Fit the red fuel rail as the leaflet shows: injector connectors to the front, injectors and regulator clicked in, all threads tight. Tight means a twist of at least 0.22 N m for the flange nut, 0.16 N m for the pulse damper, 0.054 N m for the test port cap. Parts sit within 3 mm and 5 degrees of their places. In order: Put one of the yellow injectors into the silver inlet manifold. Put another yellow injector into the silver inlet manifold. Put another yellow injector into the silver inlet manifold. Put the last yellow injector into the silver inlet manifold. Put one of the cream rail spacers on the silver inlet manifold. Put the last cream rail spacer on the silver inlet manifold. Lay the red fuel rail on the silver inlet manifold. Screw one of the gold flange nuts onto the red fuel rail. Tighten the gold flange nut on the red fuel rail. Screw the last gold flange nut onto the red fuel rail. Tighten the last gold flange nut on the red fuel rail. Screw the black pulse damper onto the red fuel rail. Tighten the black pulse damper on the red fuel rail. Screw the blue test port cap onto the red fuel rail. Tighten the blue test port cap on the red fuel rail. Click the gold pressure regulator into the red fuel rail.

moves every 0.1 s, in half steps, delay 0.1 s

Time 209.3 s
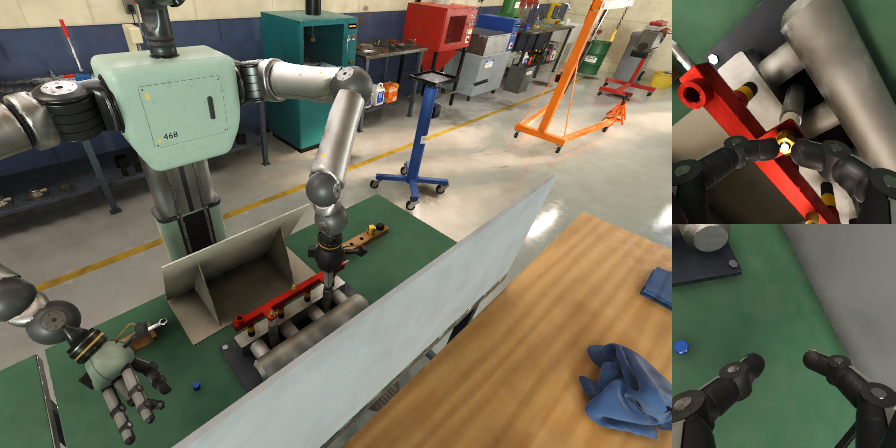C538 R422675326572566477521448417030t500475644i523602629m500523646r477601631e307586361 L501677405501599512491512401007t500514629i523397629m500489630r477396628e510565460

L499500504500606500500
L499500504500606500500e498496499
L499502504500608500500
L499502504500608500500e509502511
L499502504500606500500
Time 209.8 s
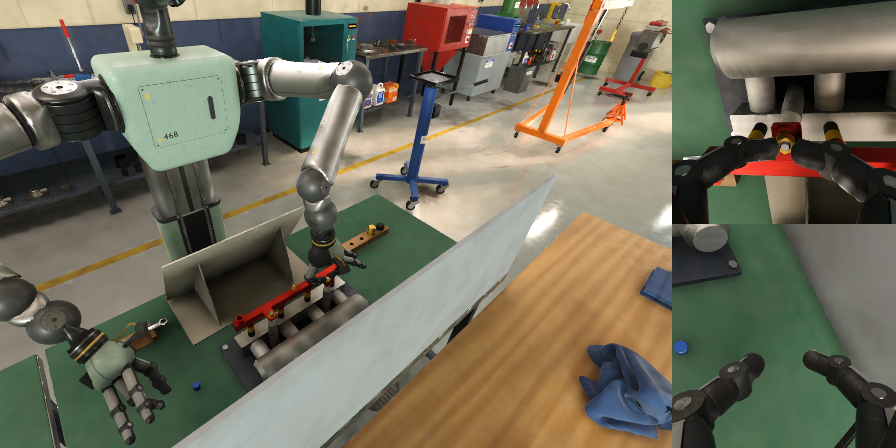C538 R422675326572566477521448417030t500475644i523602629m500523646r477601631e307586361 L501677405511599505411512457007t500514629i523397629m500489630r477396628e510561460

L499502504499606502500
L499502504499608502500
L499502504500600500500
L499500504500562500500e496482502
L499500504500522500500
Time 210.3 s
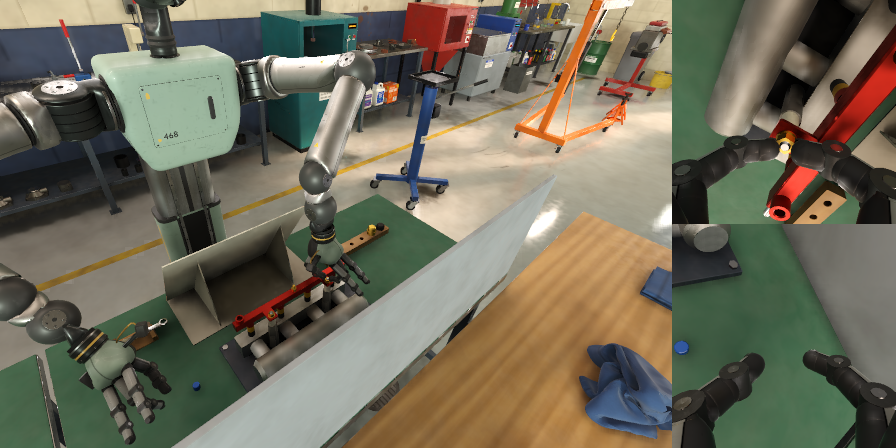C538 R422675326572566477521448417030t500475644i523602629m500523646r477601631e307586361 L501677405511599493413513547007t500514629i523397629m500489630r477396628e511557464

hold
hold
Lt500498499m500503499
L499502504499500502500t500500499m500501500
Lt500501500m500499500
hold
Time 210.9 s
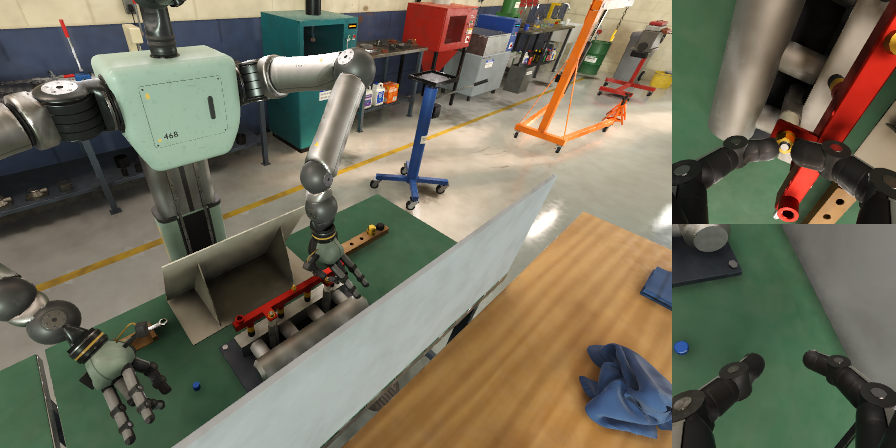C538 R422675326572566477521448417030t500475644i523602629m500523646r477601631e307586361 L501677405510599493415512551008t500514628i523397629m500489630r477396628e511555464

Lt500502500m500498500
Lt500502500
Lt500505500m500494500
Lm500493500r500500501
Lm500495500
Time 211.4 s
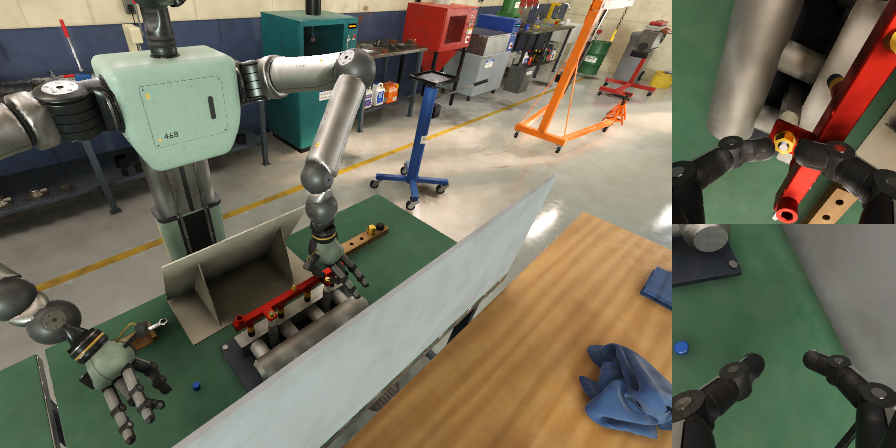C538 R422675326572566477521448417030t500475644i523602629m500523646r477601631e307586361 L501677405510599493415512551015t500518628i523397629m500484630r477396628e511556464

Lm500498500r500501501
hold
Lt500500501m500501500
L502498501t500500501
hold
L500498503500476500500
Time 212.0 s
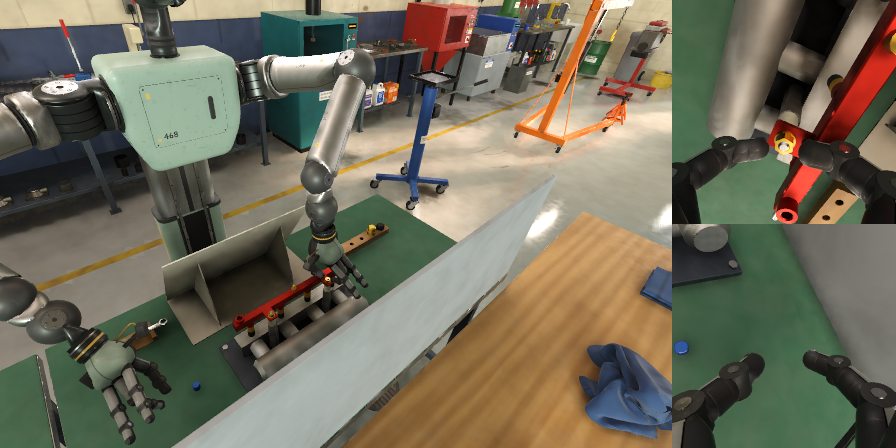C538 R422675326572566477521448417030t500475644i523602629m500523646r477601631e307586361 L501677405510599493415512551020t500520629i523397629m500482630r477398630e511556464

L500498503500432500500
L500498503500404500500
L500500503500394500500
L500500503500394500500
L500498503500396500500
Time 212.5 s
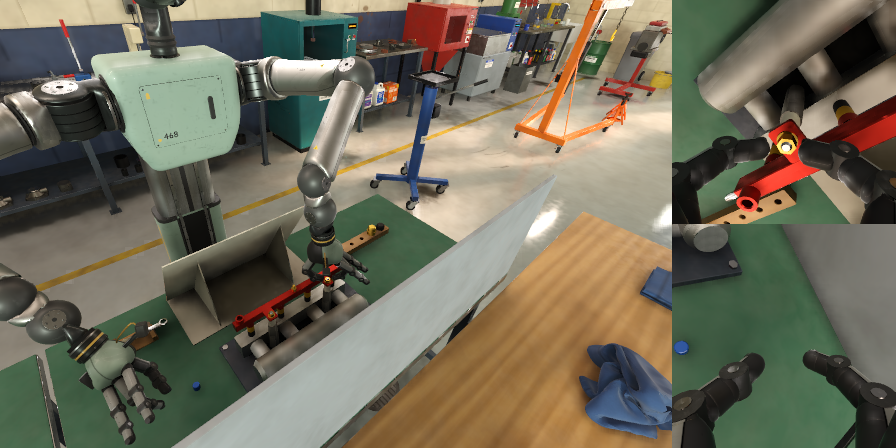C538 R422675326572566477521448417030t500475644i523602629m500523646r477601631e307586361 L501677405512599500401512490020t500520629i523397629m500482630r477398630e511561462

L500498503500394500500e496526488
L499500504500394500500
L500498503500394500500
L500498503500394500500
L500500503500394500500
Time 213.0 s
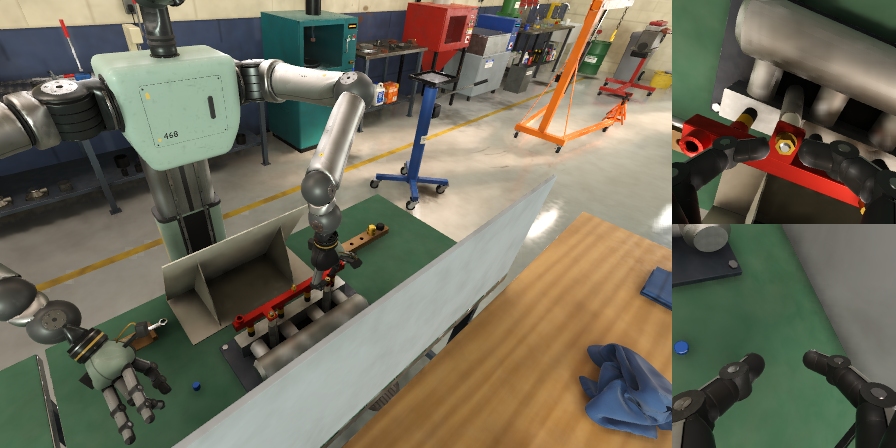C538 R422675326572566477521448417030t500475644i523602629m500523646r477601631e307586361 L501677405505599510455511411020t500520629i523397629m500482630r477398630e512568461

L500500503500396500500e507522507
L500498503500394500500e507508510
L499498502500394500500
L498498503500396500500e512516518
L501498506500394500500e515508523
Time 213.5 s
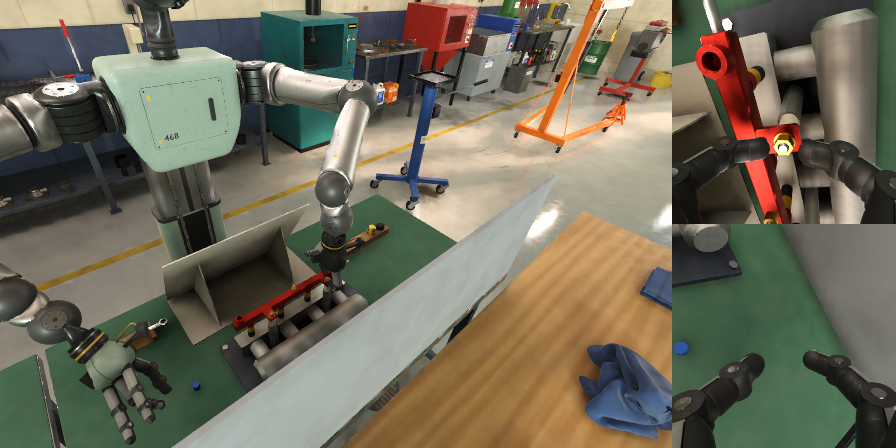C538 R422675326572566477521448417030t500475644i523602629m500523646r477601631e307587361 L501677405494599510551512415020t500520629i523397629m500482630r477398630e515574465

L500498503500394500500
L500500503500394500500
L499500504500394500500e516524533
L500498503499396502500
L500498503499394502500
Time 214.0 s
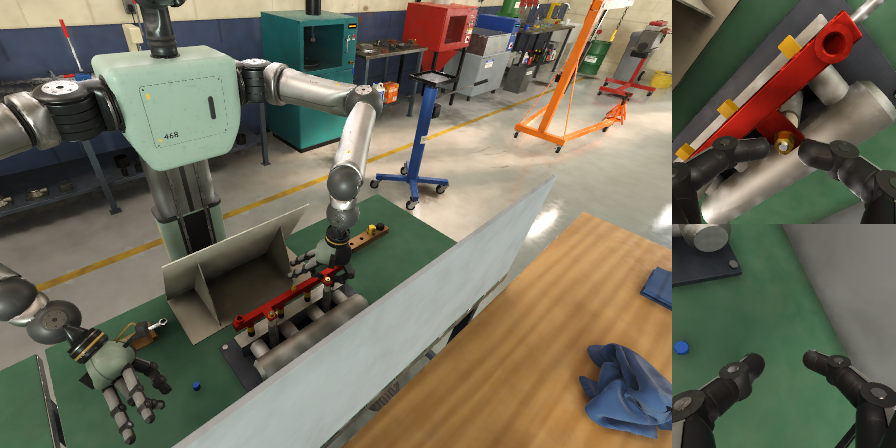C538 R422675326572566477521448417030t500475644i523602629m500523646r477601631e307586361 L501677405488599500599512498020t500520629i523397629m500482630r477398630e520579473

L499500504500394500500
L499498504500394500500
L500498503500396500500e505520518
L500500503500394500500
L500500503500394500500e500504503
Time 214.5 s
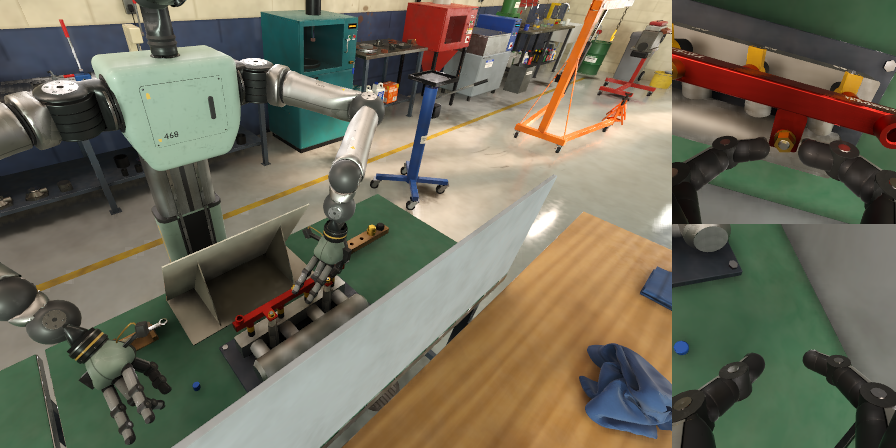C538 R422675326572566477521448417030t500475644i523602629m500523646r477601631e307586361 L501677405493599490555512583020t500520629i523397629m500482630r477398630e523586481

L499498504499418502500e501490498
L499496502498460499500
hold
L500498503500500500500
hold
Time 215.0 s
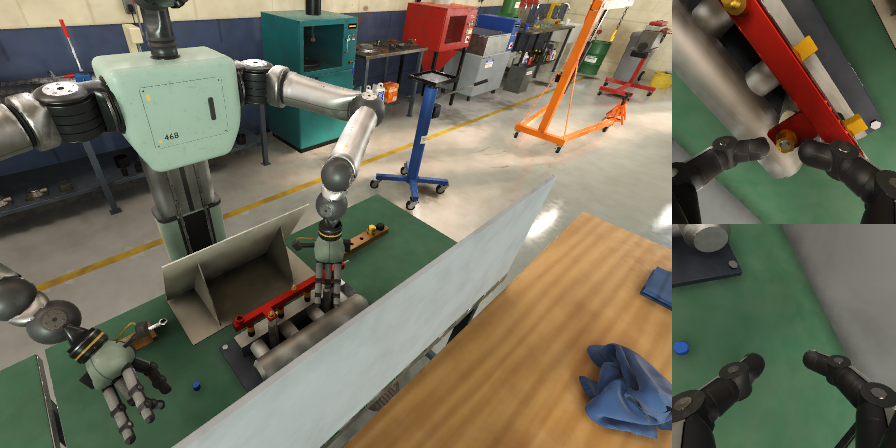C538 R422675326572566477521448417030t500475644i523602629m500523646r477601631e307586361 L501677405500599487501513599020t500520629i523397629m500482630r477398630e523585481

L500500503500498500500t500497500m500503500r500499499
L498500503500494500500t500495500m500505500
hold
L499500504500498500500t500496500m500505500
Lt500497500m500505500
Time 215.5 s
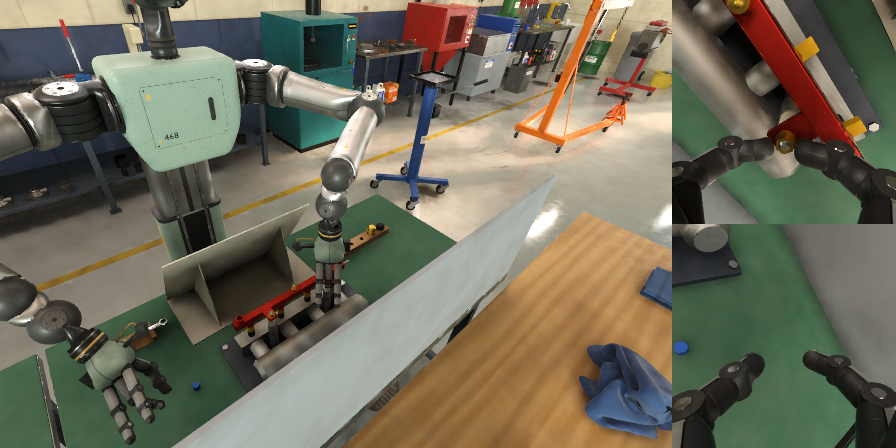C538 R422675326572566477521448417030t500475644i523602629m500523646r477601631e307586361 L501677405500599487498513599013t500516629i523397629m500486630r477399630e523586481

L500498503t500497500m500505500
Lt500500499i500501501m500502499r500499499
Lt500498498i500504503m500505497r500501500
Lt500497498i500505504m500506497r500502501
Li500505504r500502501
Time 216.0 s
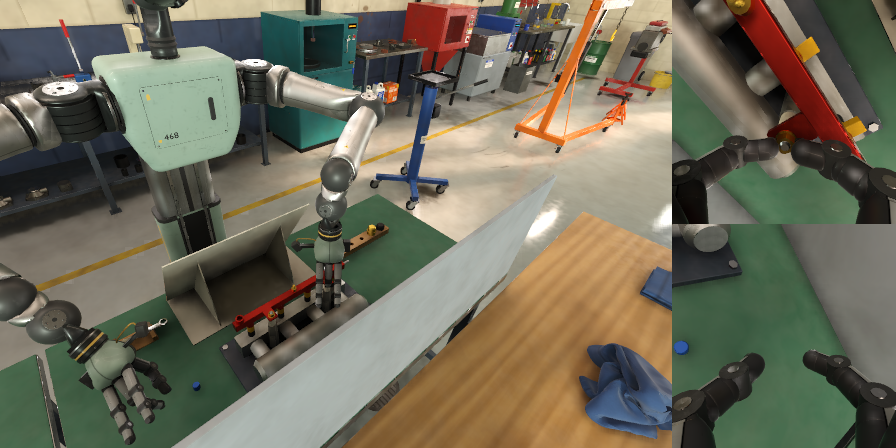C538 R422675326572566477521448417030t500475644i523602629m500523646r477601631e307586361 L501677405500599487498513599008t500514629i523398630m500489630r477400631e523586481

hold
Li500496497r500496497
Li500495496r500496497
Li500495496
Lr500497497
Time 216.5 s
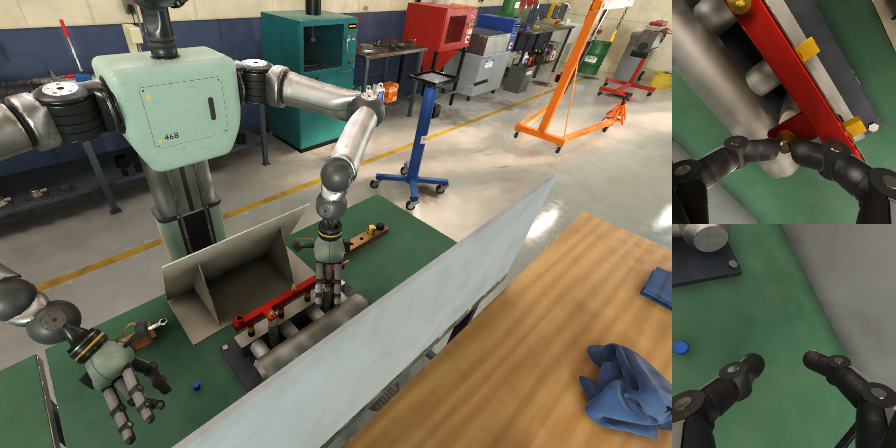C538 R422675326572566477521448417030t500475644i523602629m500523646r477601631e307586361 L501677405500599487498513599007t500514629i523399630m500489630r477403634e523585481

Lr500497497
Lr500497497
hold
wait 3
L500500503500544500500
L500500503500590500500e500484497
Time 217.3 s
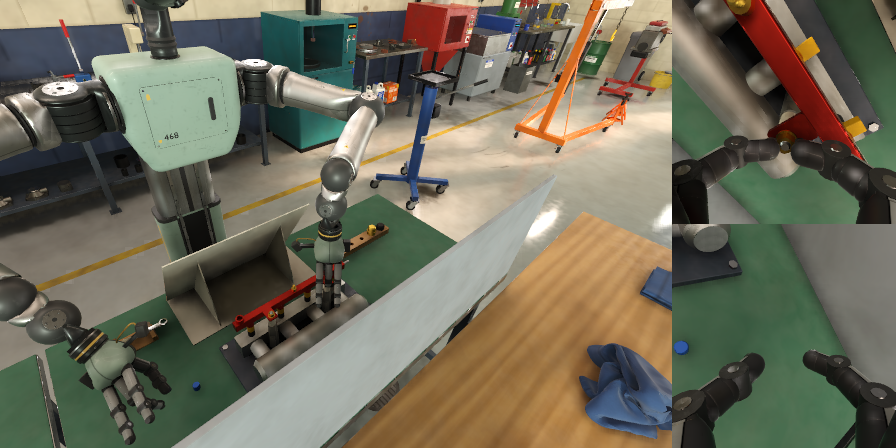C538 R422675326572566477521448417030t500475644i523602629m500523646r477601631e307586361 L501677405500599488501512599007t500514629i523396628m500489630r477403634e523585481

L502500504499606502500
L500502503500606500500
L500502503500606500500e490480476
L499500504500606500500
L499500504500604500500i500499499r500497497
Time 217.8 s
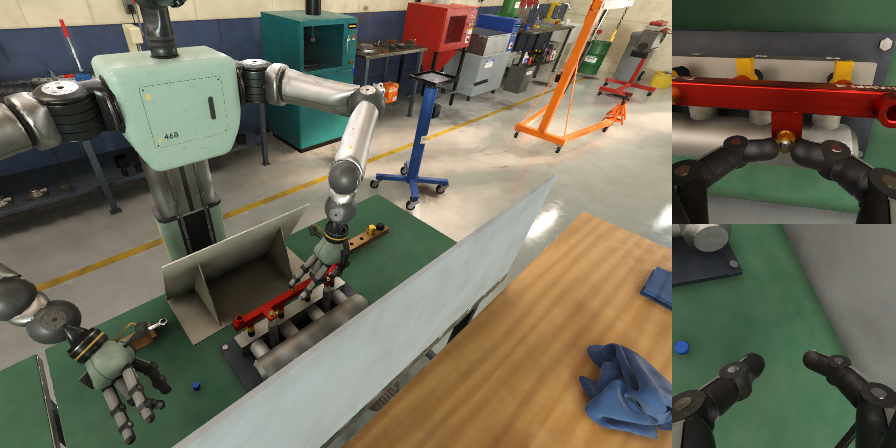C538 R422675326572566477521448417030t500475644i523602629m500523646r477601631e307586361 L501677405489599493584513553007t500514629i523396628m500489630r477403634e522581478

L502502504500606500500e482472460
L502502504500606500500
L501502506498608499500r500496497
L501502506498604499500r500496497
L502502504500606500500
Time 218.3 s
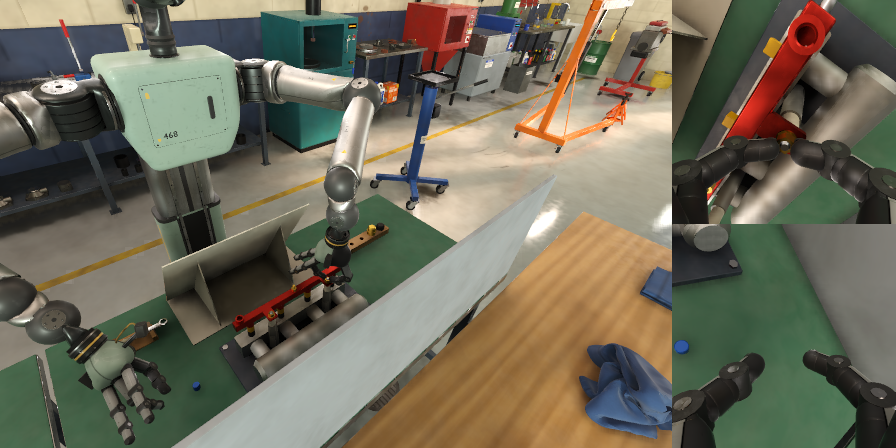C538 R422675326572566477521448417030t500475644i523602629m500523646r477601631e307586361 L501677405489599505589512457007t500514629i523395627m500489630r477403634e518573469

L502502504501606498500r500497497e468470455
L502502504500606497500
L502502504500606500500
L502502504500606500500e482490477
L502502504500608500500e491498489
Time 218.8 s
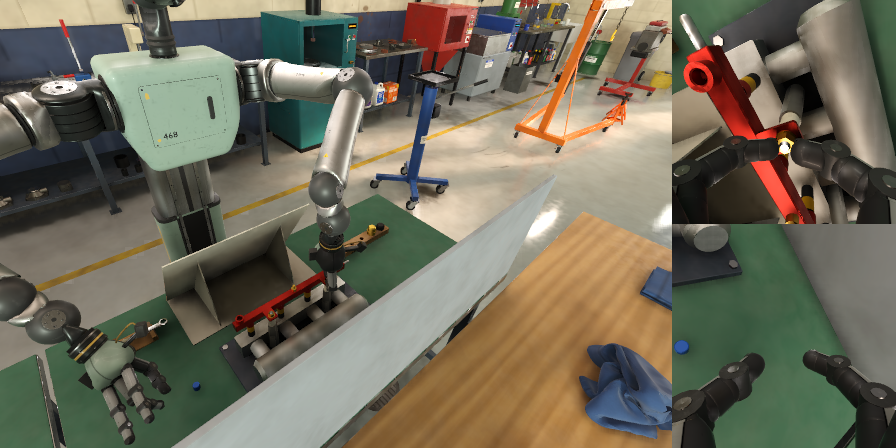C538 R422675326572566477521448417030t500475644i523602629m500523646r477601631e307586361 L501677405498599512512512401007t500514629i523395627m500489630r477402633e511565460

L500502503500606500500e495498494
L500502503498604499500e500500500
L500502503498606499500
L500502503500606500500
L500502503500606500500e506494509
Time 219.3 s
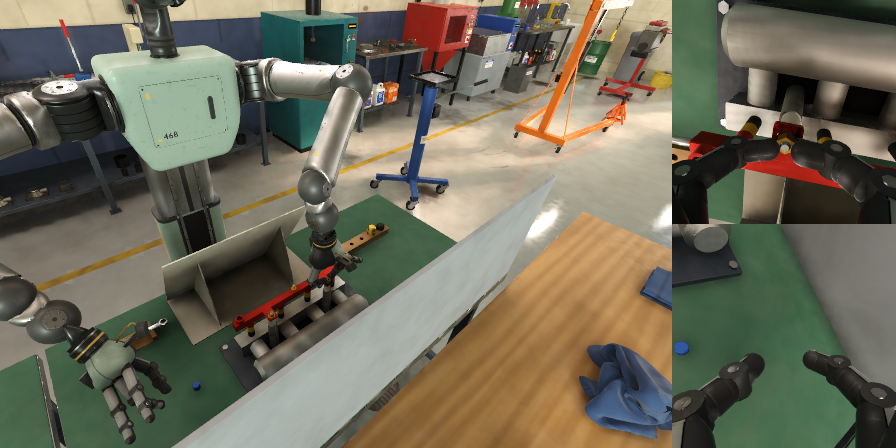C538 R422675326572566477521448417030t500475644i523602629m500523646r477601631e307586361 L501677405510599507423512438008t500514629i523395627m500489630r477403634e510563459

L500502503500604500500
L499502504499606502500
L499502504499608502500
L499502504500598500500
L499502504500562500500
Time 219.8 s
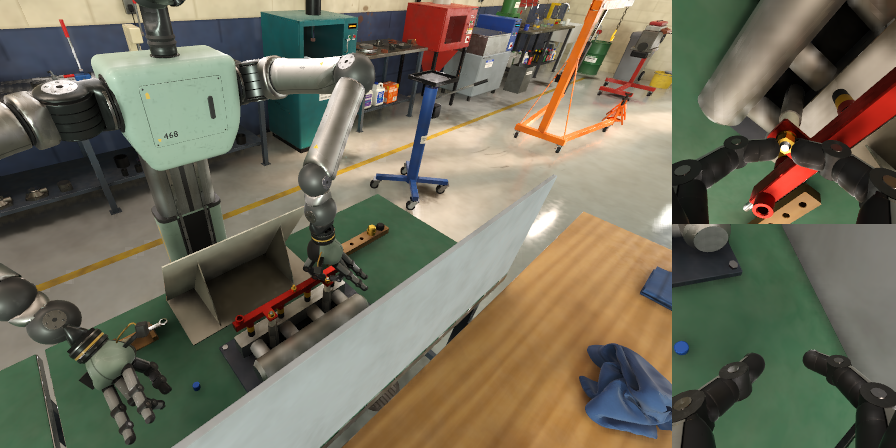C538 R422675326572566477521448417030t500475644i523602629m500523646r477601631e307586361 L501677405511599495406512531008t500514629i523395627m500489630r477403634e511558463

L499502504500520500500
hold
hold
Lt500499499m500503499r500498499
Lt500499500m500501500r500499500
Lt500501500m500499500
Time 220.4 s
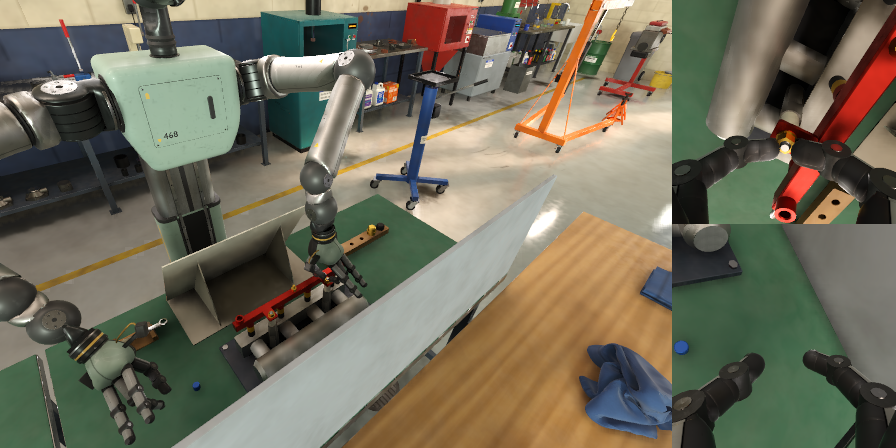C538 R422675326572566477521448417030t500475644i523602629m500523646r477601631e307586361 L501677405510599494413512548008t500514629i523395627m500489630r477402634e511556464

hold
Lt500502500m500498500
Lt500502500m500498500
Lt500506500m500494500
L499498502t500504500i500501501m500494500r500497497
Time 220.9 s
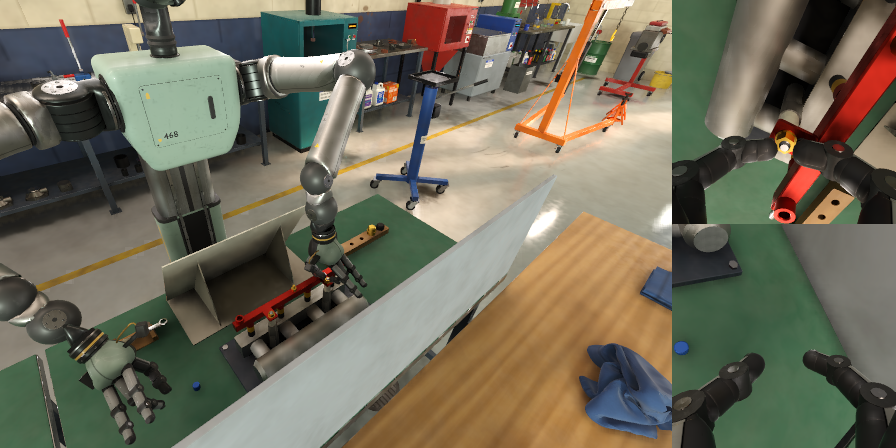C538 R422675326572566477521448417030t500475644i523602629m500523646r477601631e307586361 L501677405510599494413512548011t500516629i523395627m500487630r477403634e511556464

Lr500496496
Li500502501
Li500501501r500493494
Lr500494495
Lr500496496
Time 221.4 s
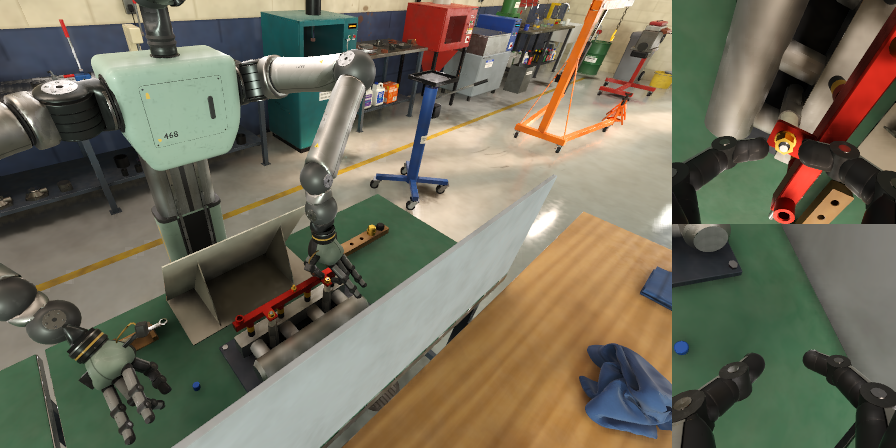C538 R422675326572566477521448417030t500475644i523602629m500523646r477601631e307586361 L501677405510599494413512547021t500520629i523397629m500481630r477402634e511556464

L500498503i500501501r500498498
L500498503498478499500m500501500
L500498503498438499500
L500498503500410500500
L500498503500402500500
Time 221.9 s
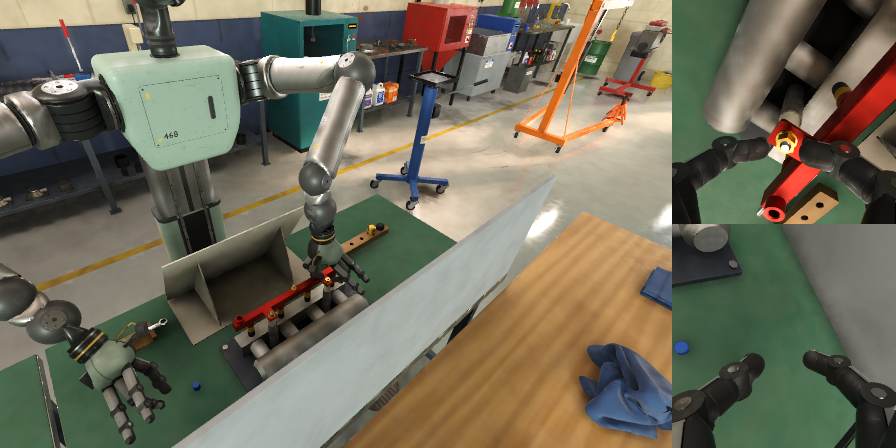C538 R422675326572566477521448417030t500475644i523602629m500523646r477601631e307586361 L501677405512599496405513527020t500520629i523397629m500482630r477398630e511558463

L500500503500400500500
L500500503500400500500
L500498503500400500500
L500498503500402500500
L500498503500402500500
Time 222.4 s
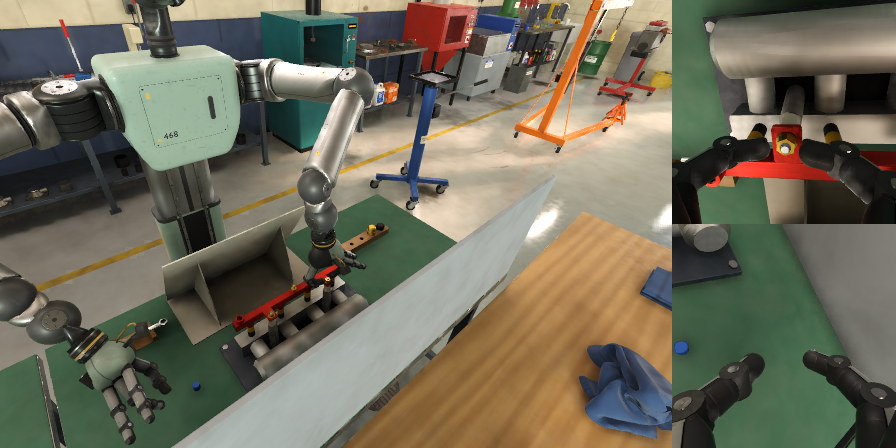C538 R422675326572566477521448417030t500475644i523602629m500523646r477601631e307586361 L501677405510599507422512439020t500520629i523397629m500482630r477398629e511566461

L500498503500400500500
L499500504500402500500e505520503
L499500504500402500500e500508500
L500498503500402500500
L502498501500402500500
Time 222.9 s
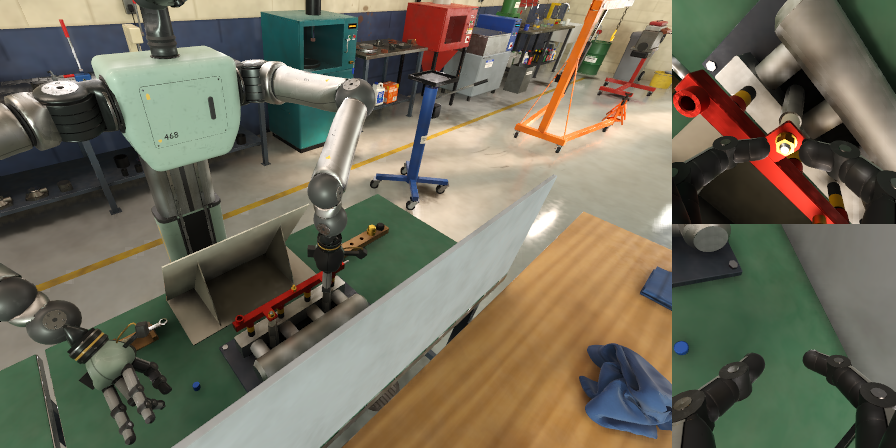C538 R422675326572566477521448417030t500475644i523602629m500523646r477601631e307586361 L501677405499599512504512401020t500520629i523397629m500482630r477398629e513572462

L502500504500400500500e511510515
L501498506500402500500
L500498503500402500500e514512522
L499500504500402500500
L498498503500402500500
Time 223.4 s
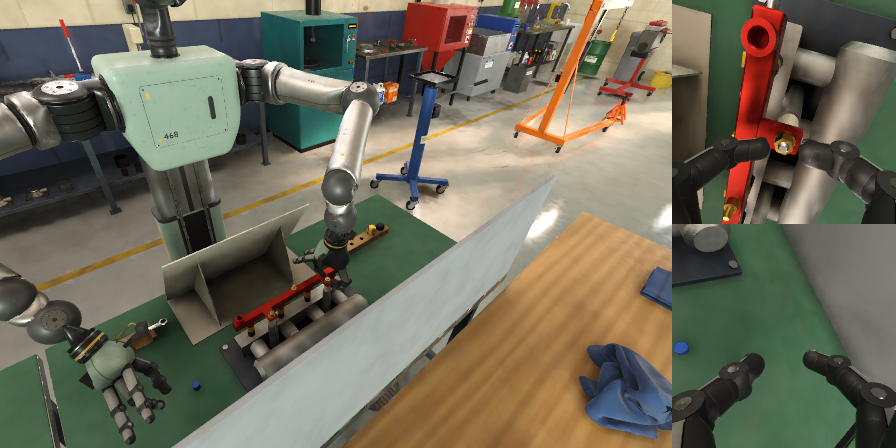C538 R422675326572566477521448417030t500475644i523602629m500523646r477601631e307586361 L501677405490599507583512445020t500520629i523397629m500482630r477398629e517575468

L500498503500402500500
L502500504500402500500
L500498503500400500500
L499498502499424502500
L499498504499464502500
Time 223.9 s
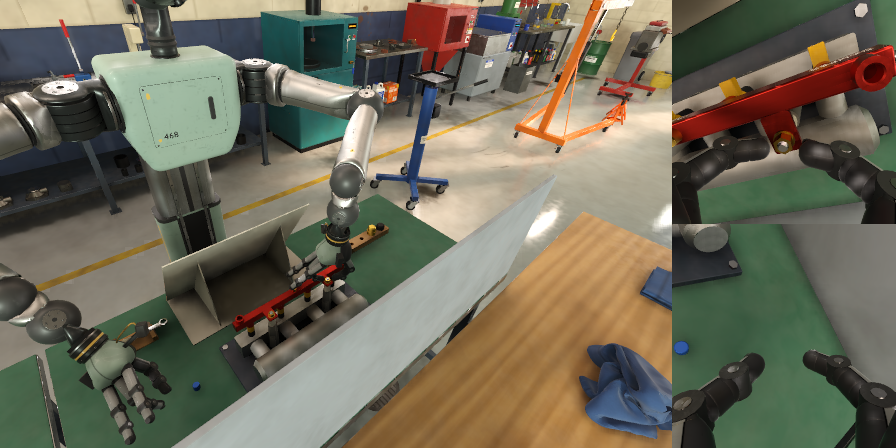C538 R422675326572566477521448417030t500475644i523602629m500523646r477601631e307586361 L501677405489599496593512535020t500520629i523397629m500482630r477398629e521583477

hold
hold
L499500502
L499500502498498499500t500497500m500503500
L498500503498492499500t500495500m500504500
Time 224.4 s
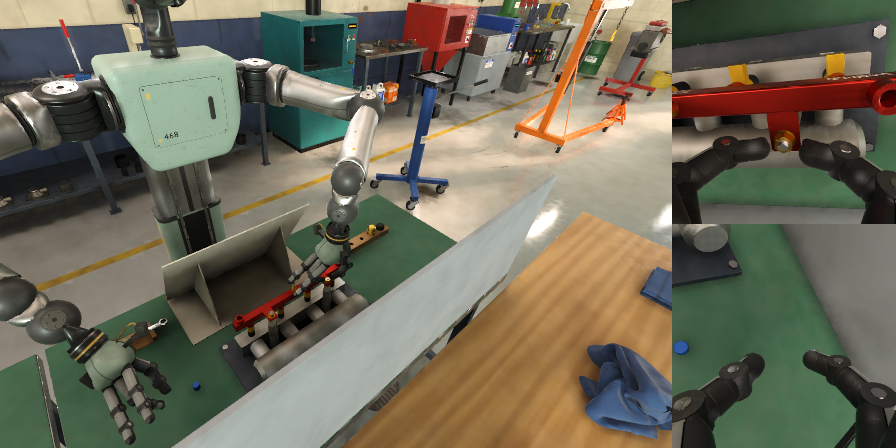C538 R422675326572566477521448417030t500475644i523602629m500523646r477601631e307586361 L501677405489599494586513549020t500520629i523397629m500482630r477398629e522584479

L498500503498490499500m500504500
Lt500496500m500504500
Lt500497500m500504500
Lt500497500m500504500
Lt500502500m500505500
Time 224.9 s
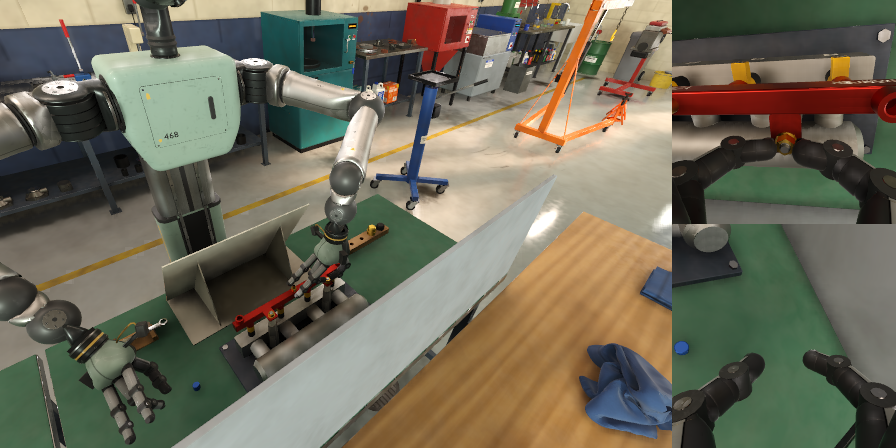C538 R422675326572566477521448417030t500475644i523602629m500523646r477601631e307586361 L501677405490599492583513554009t500515629i523397629m500488630r477398629e522585479

Lt500498498i500501501m500504497r500501501
Li500503502m500504497r500504503
Lt500496498i500503503m500504497r500505504
Li500503503m500504499r500506504
Lt500496498i500505504m500505498r500505504
Li500497497m500506498r500494495
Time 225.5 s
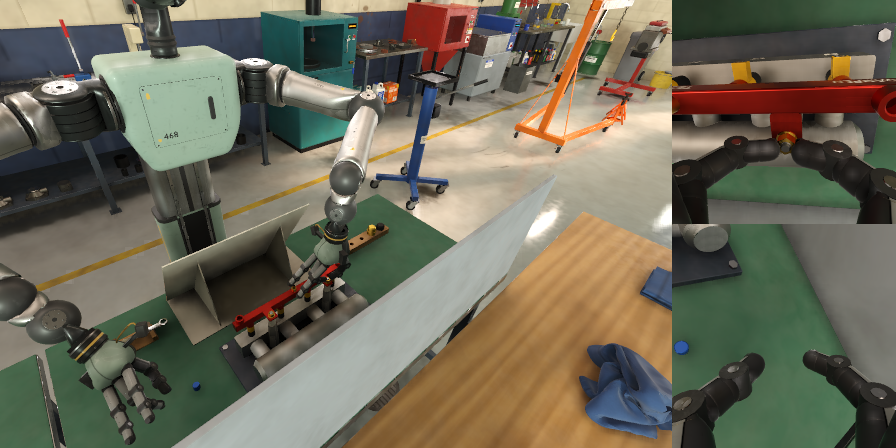C538 R422675326572566477521448417030t500475644i523602629m500523646r477601631e307586361 L501677405490599492584513554008t500515629i523400632m500489630r477404634e522584479

Lt500496498i500497497r500494495
Lr500493494
hold
hold
hold
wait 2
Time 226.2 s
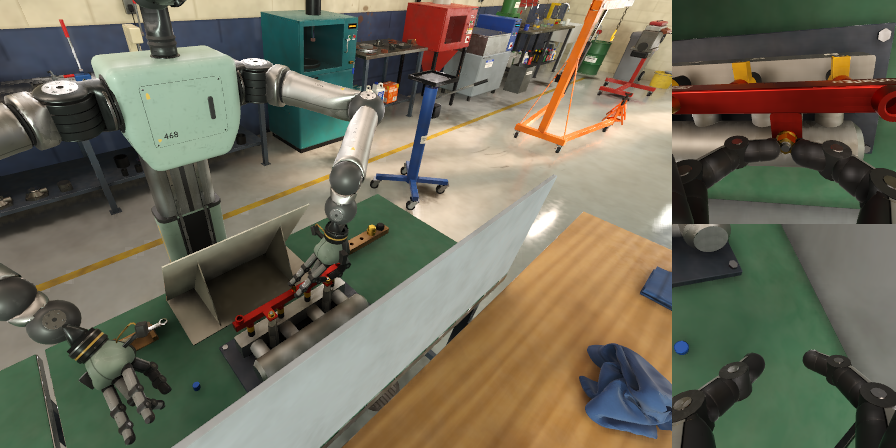C538 R422675326572566477521448417030t500475644i523602629m500523646r477601631e307586361 L501677405490599492584513553008t500515629i523401633m500490630r477397628e522584479

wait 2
L500502503501544498500e492488480
L500502503501590498500
L500502503500604500500
L500502503500608500500e483472458
L500502503498608499500
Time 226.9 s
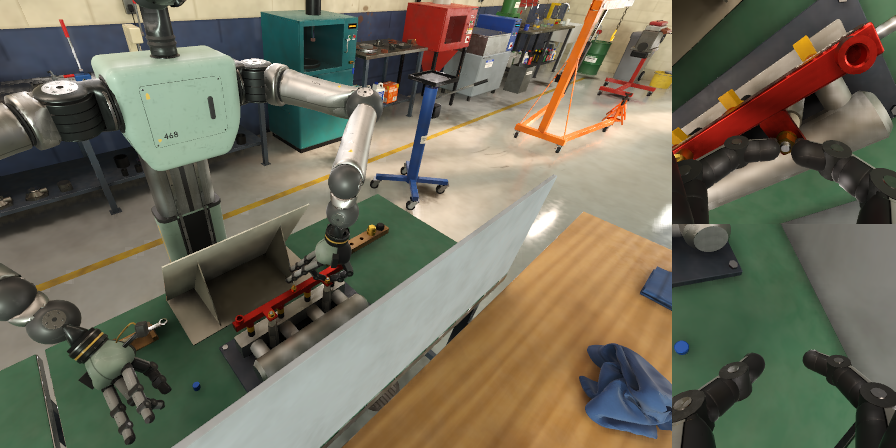C538 R422675326572566477521448417030t500475644i523602629m500523646r477601631e307586361 L501677405488599500599512495008t500515629i523402633m500489630r477397628e520581475

L500502503498608499500
L500502503500608500500
L500502503500608500500
L500502503500608500500e473468462
L500502503498606499500
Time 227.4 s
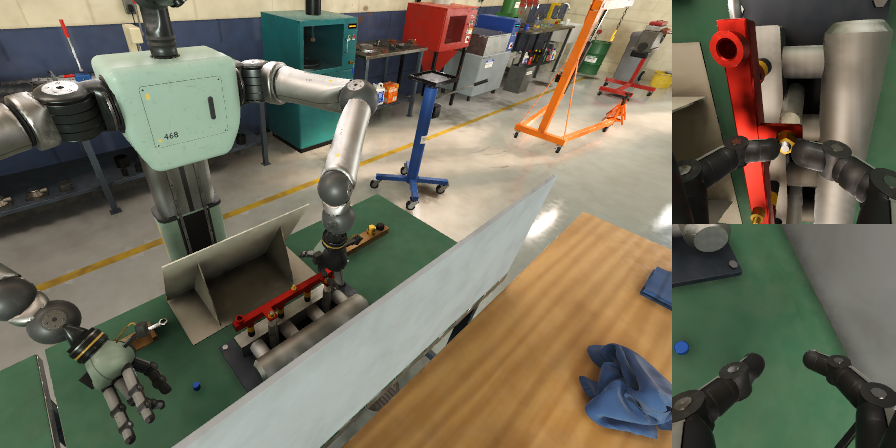C538 R422675326572566477521448417030t500475644i523602629m500523646r477601631e307586361 L501677405493599509548511413008t500514628i523402633m500489630r477397628e515573465

L500500503498608499500
L500502503500606500500
L500502503500606500500
L500502503498606499500e491490491
L499502502498608499500
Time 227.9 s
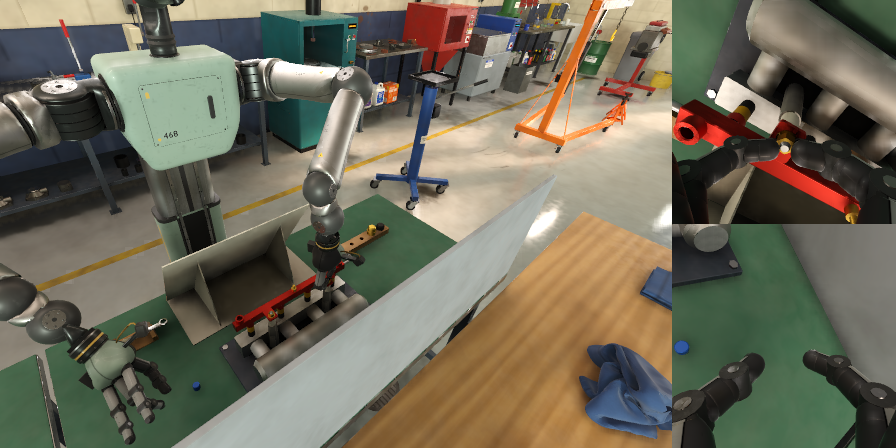C538 R422675326572566477521448417030t500475644i523602629m500523646r477601631e307586361 L501677405505599510452511413008t500514628i523402633m500489630r477397628e510565459

L499502502500606500500e499492502
L499502502500606500500e504494508
L499502502500600500500
L499502502500564500500
hold
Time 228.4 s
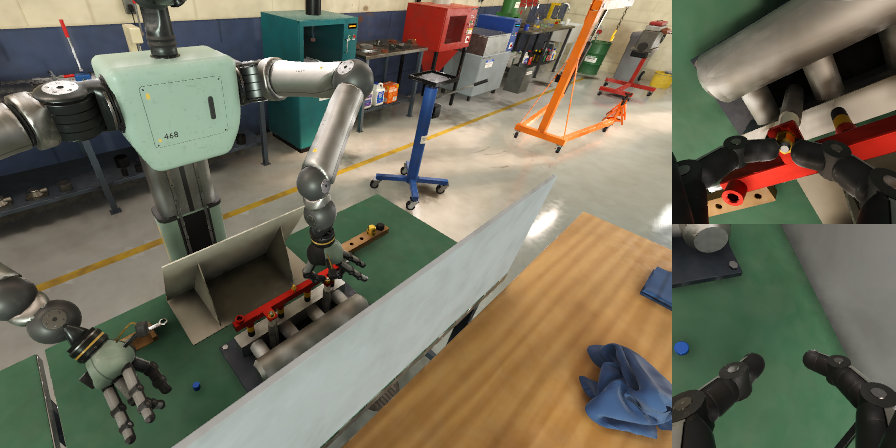C538 R422675326572566477521448417030t500475644i523602629m500523646r477601631e307586361 L501677405511599501401511488008t500514628i523402633m500489630r477397628e510561461

hold
hold
Lt500498499i500498499m500503499
Lt500499500i500499500m500501500
Lt500501500m500499500
hold
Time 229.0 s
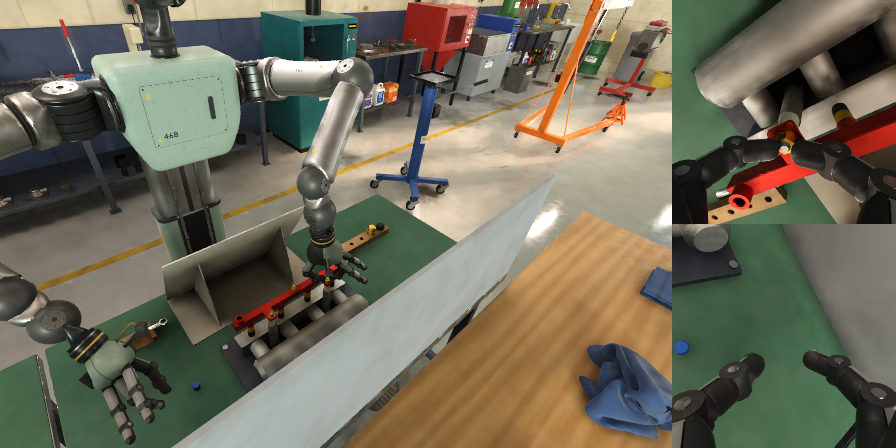C538 R422675326572566477521448417030t500475644i523602629m500523646r477601631e307586361 L501677405511599501401511492008t500514628i523401633m500489630r477397628e510560461

Lt500502500m500499500
Lt500502500m500498500
Lt500505500m500494500
Li500497497m500493500
Li500496496m500495501r500501501
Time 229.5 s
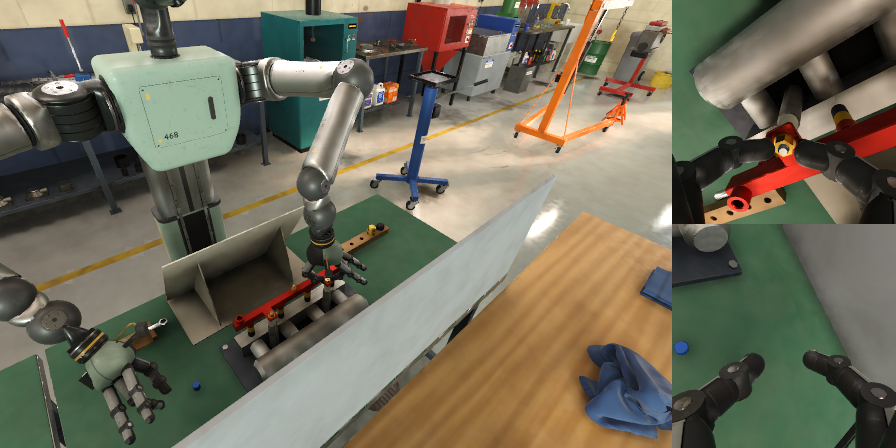C538 R422675326572566477521448417030t500475644i523602629m500523646r477601631e307586361 L501678405511599501401511492015t500518628i523403634m500484630r477397628e510561461

Lm500499501
hold
Lt500500501
Li500496497
L500500503
L500500503500480500500
L500500503500444500500i500496496
L500498503500418500500
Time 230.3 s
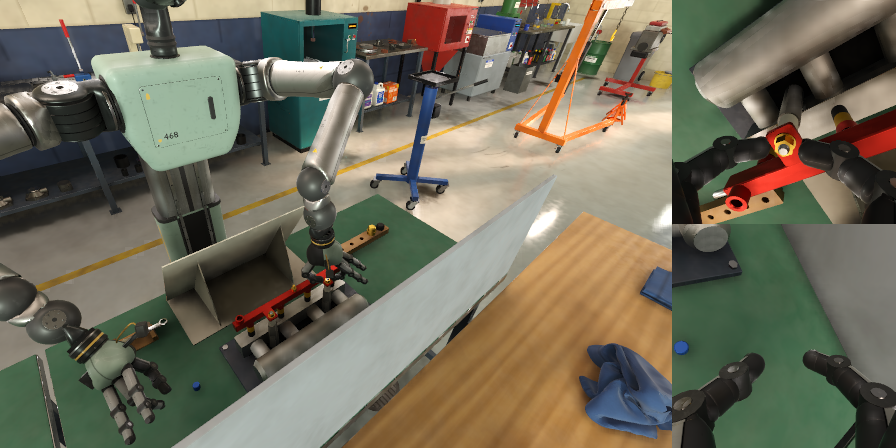C538 R422675326572566477521448417030t500475644i523602629m500523646r477601631e307586361 L501678405511599501402511486020t500520629i523401632m500482631r477397629e510561461

L500498503500412500500i500496497
L500500503500410500500i500498498
L500498503500410500500i500497497
L501498506500430500500
L501500506500466500500
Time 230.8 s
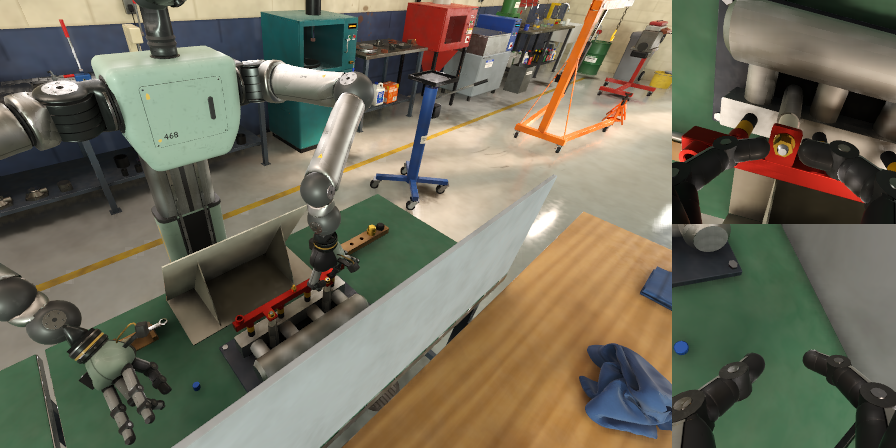C538 R422675326572566477521448417030t500475644i523602629m500523646r477601631e307586361 L501678405506599509443511418020t500520629i523399630m500482631r477398629e511568461

hold
L499498502
hold
hold
L499500504500500497500t500498500m500502500
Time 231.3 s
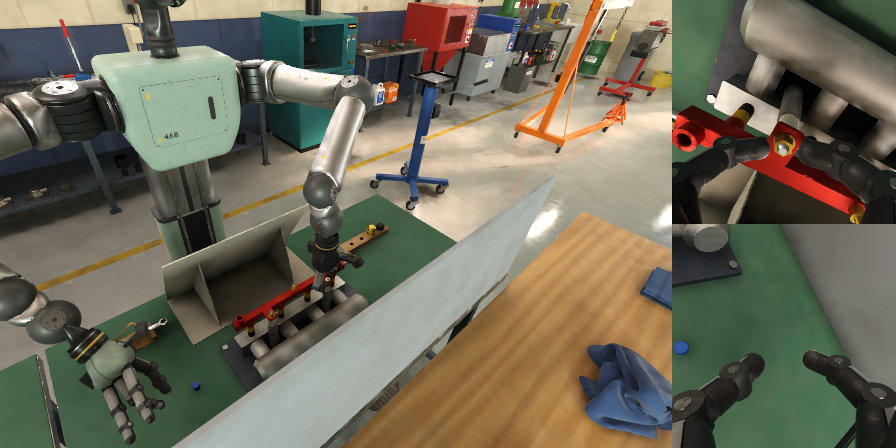C538 R422675326572566477521448417030t500475644i523602629m500523646r477601631e307586361 L501678405504599510456511411020t500520629i523398629m500482631r477398629e512570461

L501500506500498497500t500495500m500505500
Lm500505500
L499498504t500496500m500505500
Lt500499500m500505500
Lt500501499m500501499
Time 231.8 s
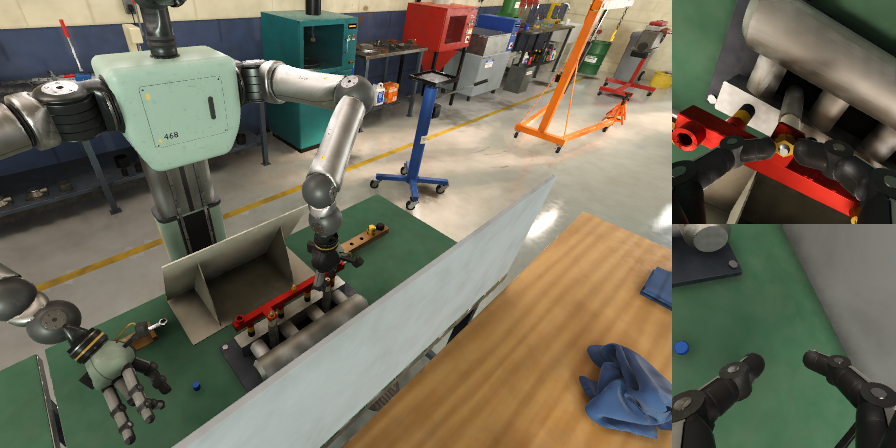C538 R422675326572566477521448417030t500475644i523602629m500523646r477601631e307586361 L501678405505599510457511410012t500516629i523398629m500487631r477398629e512570461

Lt500495496i500503503m500510494r500503503
Lt500488492i500506505m500519487r500506505
Lt500485490i500506505m500523483r500506505
Li500506505r500506505
Lt500484490i500506505m500524483r500506505
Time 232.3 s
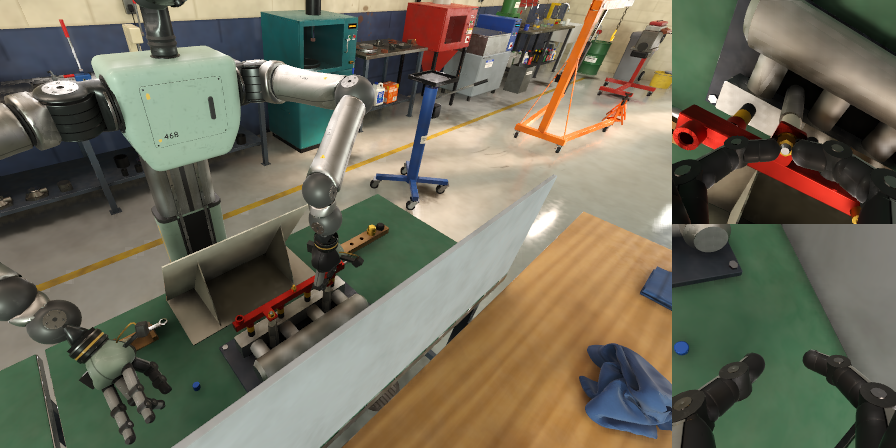C538 R422675326572566477521448417030t500475644i523602629m500523646r477601631e307586361 L501678406505599510457511410008t500515628i523403634m500489629r477403634e512570461

Li500507505r500507505
Li500493494r500493494
Li500493494r500491493
Li500491492r500490491
Li500494495r500495495
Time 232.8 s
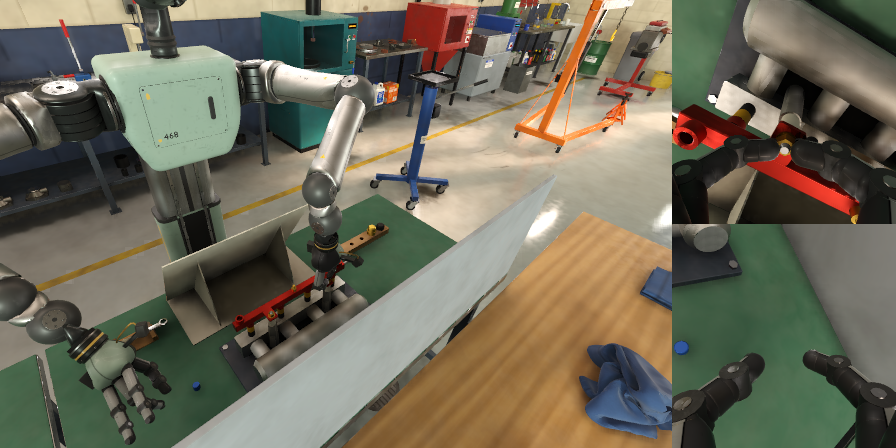C538 R422675326572566477521448417030t500475644i523602629m500523646r477601631e307586361 L501678405505599510457511410007t500514628i523401632m500489630r477400632e512570461

hold
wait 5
L500502503
L500504503500502500500
L500506503500516500500
L500508503500534500500
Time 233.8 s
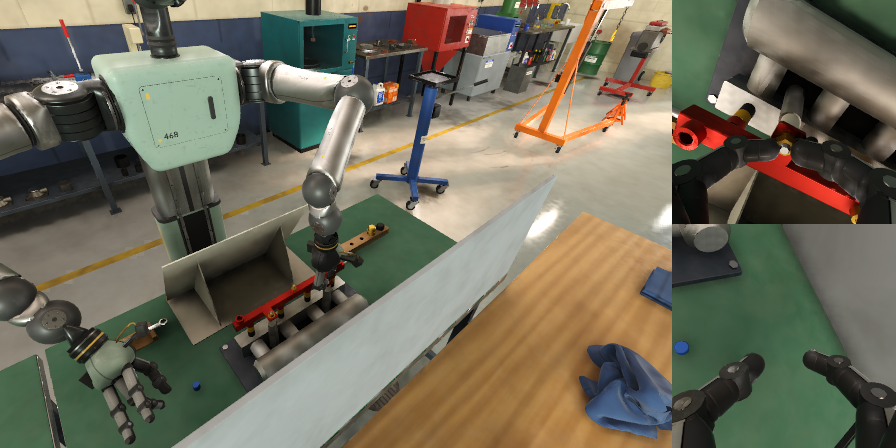C538 R422675326572566477521448417030t500475644i523602629m500523646r477601631e307586361 L501678405505599510457511411007t500514628i523396628m500489630r477397628e512570461

L500508503501542498500
L500508503501542498500
L500508503500542500500
L500508503500542500500
L500508503500542500500e493490493
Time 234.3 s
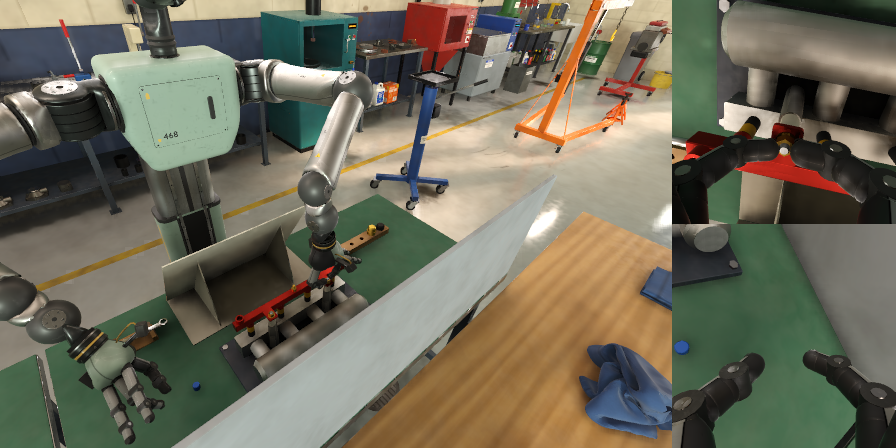C538 R422675326572566477521448417030t500475644i523602629m500523646r477601631e307586361 L501678405509599507428512431008t500514628i523396628m500489630r477397628e511567460

L499508504502542501500
L499508504502542501500
L499508504500540500500
L499508504500526500500
hold
